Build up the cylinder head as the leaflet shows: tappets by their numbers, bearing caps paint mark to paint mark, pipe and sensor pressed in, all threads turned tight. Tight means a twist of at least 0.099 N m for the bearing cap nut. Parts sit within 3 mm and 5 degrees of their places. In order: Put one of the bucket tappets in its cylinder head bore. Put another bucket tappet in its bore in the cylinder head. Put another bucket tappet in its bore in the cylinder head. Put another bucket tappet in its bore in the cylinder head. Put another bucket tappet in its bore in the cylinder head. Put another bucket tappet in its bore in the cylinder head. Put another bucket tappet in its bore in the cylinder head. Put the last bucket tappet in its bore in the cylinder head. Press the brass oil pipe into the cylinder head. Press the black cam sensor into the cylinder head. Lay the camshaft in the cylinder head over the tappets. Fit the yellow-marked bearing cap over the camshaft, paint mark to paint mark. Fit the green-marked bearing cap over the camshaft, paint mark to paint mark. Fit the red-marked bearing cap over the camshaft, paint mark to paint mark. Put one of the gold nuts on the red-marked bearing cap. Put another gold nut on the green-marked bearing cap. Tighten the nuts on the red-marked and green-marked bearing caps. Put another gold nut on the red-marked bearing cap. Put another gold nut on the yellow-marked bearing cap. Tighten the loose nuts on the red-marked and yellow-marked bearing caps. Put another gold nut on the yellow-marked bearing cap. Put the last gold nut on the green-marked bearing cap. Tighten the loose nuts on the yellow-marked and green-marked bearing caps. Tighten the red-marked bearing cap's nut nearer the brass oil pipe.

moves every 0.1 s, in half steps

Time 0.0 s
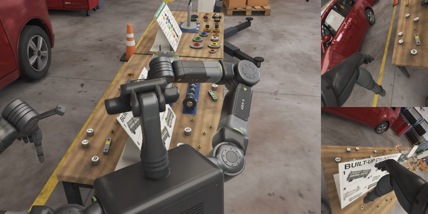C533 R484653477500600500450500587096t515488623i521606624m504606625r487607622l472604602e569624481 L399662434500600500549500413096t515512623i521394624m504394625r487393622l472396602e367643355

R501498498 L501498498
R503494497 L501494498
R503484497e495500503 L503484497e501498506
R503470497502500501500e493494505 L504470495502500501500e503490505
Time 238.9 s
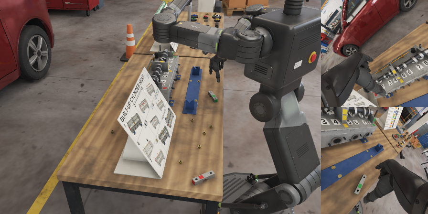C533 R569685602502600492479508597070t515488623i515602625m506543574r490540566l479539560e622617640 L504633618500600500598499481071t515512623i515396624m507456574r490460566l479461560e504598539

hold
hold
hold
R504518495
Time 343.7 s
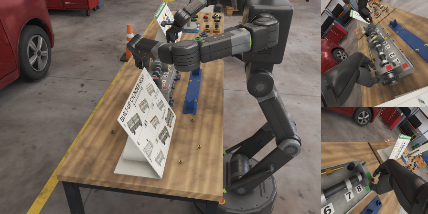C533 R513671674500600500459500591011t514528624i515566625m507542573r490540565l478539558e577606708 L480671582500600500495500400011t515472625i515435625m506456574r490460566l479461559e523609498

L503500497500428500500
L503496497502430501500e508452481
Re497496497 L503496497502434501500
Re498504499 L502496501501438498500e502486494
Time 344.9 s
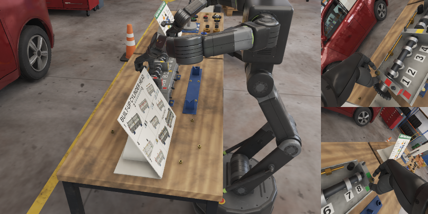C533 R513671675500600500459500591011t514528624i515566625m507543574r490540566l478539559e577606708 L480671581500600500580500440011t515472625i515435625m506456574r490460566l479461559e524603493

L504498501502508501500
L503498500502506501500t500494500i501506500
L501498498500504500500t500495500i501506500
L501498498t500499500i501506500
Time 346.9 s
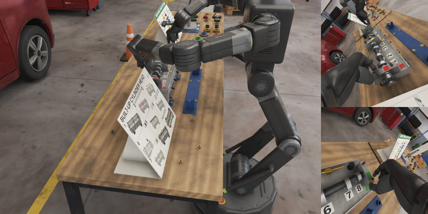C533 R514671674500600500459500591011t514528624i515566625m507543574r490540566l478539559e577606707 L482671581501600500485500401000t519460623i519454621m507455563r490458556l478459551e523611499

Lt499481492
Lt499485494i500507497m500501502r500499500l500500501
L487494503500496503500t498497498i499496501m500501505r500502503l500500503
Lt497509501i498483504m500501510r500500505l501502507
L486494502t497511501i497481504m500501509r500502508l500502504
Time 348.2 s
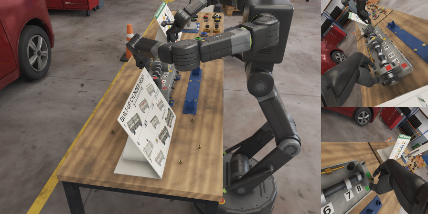C533 R513671674500600500459500591011t514528624i515566625m507543574r490540566l478539559e577606708 L481671582500600500486500401012t515472625i515434626m507456574r490460566l479461559e522610499

hold
hold
R501498498 L501500498499464502500i500501500
L501500498499430502500e511460460
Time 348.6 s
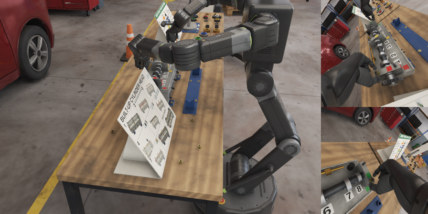C533 R513671675500600500459500591011t514528624i515566625m507544574r490540566l478539559e577606708 L480671582500600499504499400012t515472625i515434626m507456574r490460566l479460559e523609498

L503496497502424501500
L503496497502432501500e504444485
Re498496499 L501496498500438500500e501460496
L503500500501442498500
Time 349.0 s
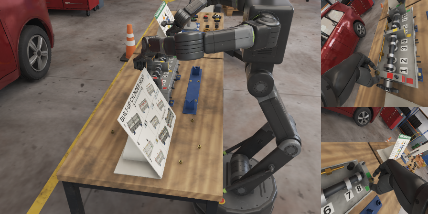C533 R513671674500600500459500591011t514528624i515566625m507543574r490540566l478539559e577606708 L480671581500600499546499411011t515472625i515435626m507456574r490460566l479460559e524599493

L503500500501446498500
L501496498502464501500
hold
L501498498500496500500
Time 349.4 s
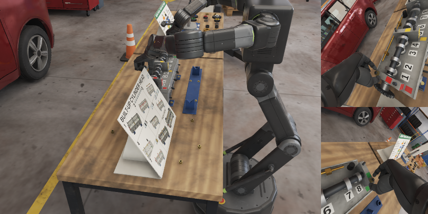C533 R513671674500600500459500591011t514528624i515566625m507544574r490540566l478539559e577606708 L480671581500600500567500426011t515472625i515435626m507456574r490460566l479460559e524598493

hold
hold
L501500498500504500500t500497500i500504500
L501500498500508500500t500494500i500507500
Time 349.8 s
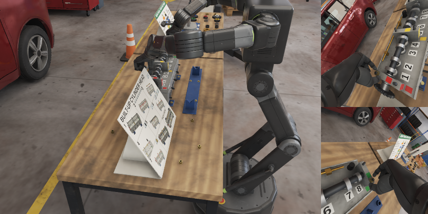C533 R513671675500600500459500591011t514528624i515566625m507544574r490540566l478539559e577606708 L480671581500600500566500425009t515471625i515437626m507456574r490460566l479460559e524598493

Lt500496500i501507500
Lt500500499i501507499
L501498498500502500500t501491497i501510496m500500499r500500499
Lt502482494i503518493m500500497r500500497l500500498
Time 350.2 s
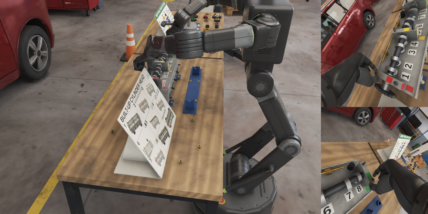C533 R513671675500600500459500591011t514528624i515566625m507544574r490540566l478539559e577606708 L480671581500600500564500424005t514468624i515440626m507456574r490460565l479460559e524598493

L504498498500502500500t503475491i504525489
L505498497500506500500m500500497r500500497l501500497
Re498500499 L507498501500526500500i503525489m500500497r500500497e499488504
L507498501500546500500m500500497l501499498
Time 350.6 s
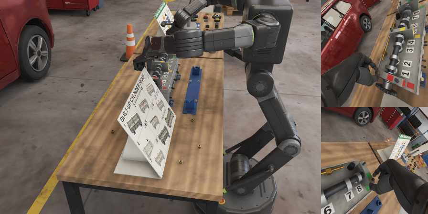C533 R513671674500600500459500591011t514528624i515566625m507543574r490540566l478539559e577606708 L480671581499600500555500416003t515465624i518439627m507456569r490460562l479460556e524597493

L506498502500558500500m500500497r500500497l500500498
L506498502500564500500m500500497l500500498e500562500
L504498501498566499500m500500497r500499497l500500498
L501498498500566497500t501477491i502520491m500500497l500499498
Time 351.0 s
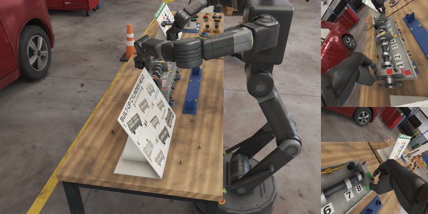C533 R513671674500600500459500591011t514528624i515566625m507544574r490540566l478539559e577607708 L481671582500600499511499401000t517465624i519445625m507456565r490460558l479460553e524606494

L498498499500564500500m500500497r500499498l500499498
L496496499502542501500m500499498r500499498
L493496499502516501500t499482493i499517492l500499499
hold
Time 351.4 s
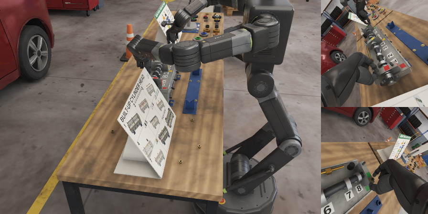C533 R513671674500600500459500591011t514528624i515566625m507544574r490540566l478539559e577606707 L482672581501600500486501401000t518461623i520450623m507455563r490459556l478459551e523611499

L492494501500500503500t499482493i499516493r499498499
hold
L489496501t500485494i500514493
L489496501t500495498i500504498r500501500
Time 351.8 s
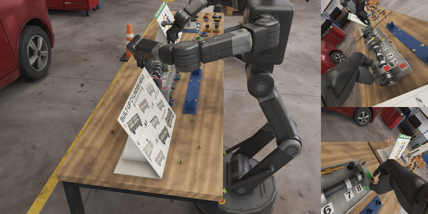C533 R513671674500600500459500591011t514528624i515566625m507544574r490540566l478539559e577606708 L482672581501600500485501401000t520459623i521453622m507455563r490457556l478458551e522611499

L489496501500496503500t498501500i499498500r501501500
L489494501t497504501i499493502m500500501r501501501l500501501
Lt498504500i500493501
L489494501499500504500t498504500i499492501l500500501
